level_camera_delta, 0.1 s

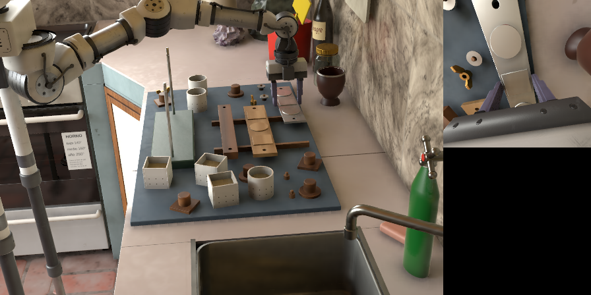R 151 734 1626, 1 100 -6, 100 -1 6, 60. Base. Camera 767, -3 48 88, 100 6 0

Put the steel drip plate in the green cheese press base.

R499486499500500500492 B500500500
